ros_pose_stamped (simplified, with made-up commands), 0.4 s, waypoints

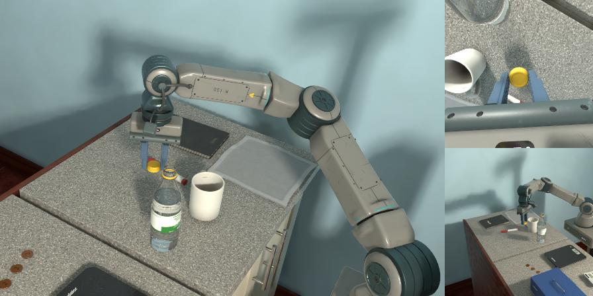R 636 25 139, 0 1 -100, 87 50 0, 31. Camera 128 805 824, 33 -76 -56, -87 -48 13
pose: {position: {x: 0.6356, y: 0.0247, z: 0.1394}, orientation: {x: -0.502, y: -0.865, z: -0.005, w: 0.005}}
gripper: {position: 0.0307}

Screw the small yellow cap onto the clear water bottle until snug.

pose: {position: {x: 0.6173, y: 0.0424, z: 0.2343}, orientation: {x: -0.275, y: -0.961, z: -0.003, w: 0.003}}
gripper: {position: 0.0207}
